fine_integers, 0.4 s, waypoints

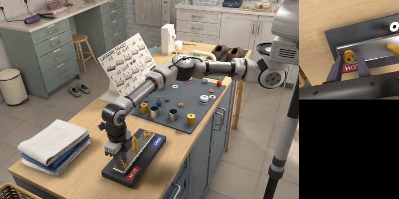R 632 535 73, 0 -1 -100, 6 -100 1, 30. Base. Camera 106 1108 838, 46 -70 -54, -85 -52 -5
63213,53544,7290,31271,927,25,3035,0,0,0

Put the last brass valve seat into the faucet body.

63292,53415,8398,31273,928,0,3097,-11,5,-1
